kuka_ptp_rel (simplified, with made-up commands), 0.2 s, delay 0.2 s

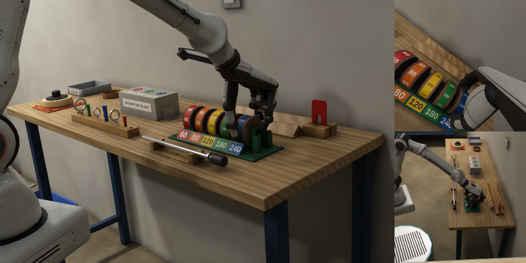R joints 32 16 109 17 23 -37, 609 -288 60, 0 0 -100, 94 -34 0, 73, tips 21 20 177, 33 114 178, 9 115 178, -14 60 79, -31 59 72. Torso joints 465. Base. Camera -441 -742 417, 83 48 -30, 47 -88 -9

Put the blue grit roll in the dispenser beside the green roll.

GRIP(82.8)
SET_thumb({thumb_x 0.0, thumb_y -1.5, thumb_z 0.0})
SET_index({index_x 0.0, index_y 1.2, index_z 0.0})
SET_middle({middle_x 0.0, middle_y 1.1, middle_z -0.1})
